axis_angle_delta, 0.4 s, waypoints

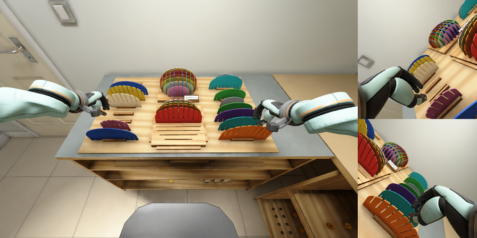R 421 -279 1010, 12 0 -99, 99 0 12, 10, tips 12 27 105, 18 50 105, 3 49 105. L 473 282 1000, 12 0 -99, -99 -1 -12, 12, tips 12 -26 104, 17 -51 105, 3 -51 105. Base. Head 0 45. Camera 137 0 1370, 62 0 -78, 0 -100 0

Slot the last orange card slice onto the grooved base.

right position: -0.1 0.0 0.1; rotation: -0.15 -0.99 -0.08 0.2; gripper: 1.0; thumb: 0.0 0.1 -0.1; index: 0.0 0.0 0.0; middle: 0.0 0.0 0.0
left position: -0.3 0.0 -6.2; rotation: -0.41 -0.91 -0.08 0.2; gripper: 1.5; thumb: 0.0 0.1 0.1; index: 0.0 -0.2 0.0; middle: 0.0 -0.2 0.0
head: -0.1 -0.1
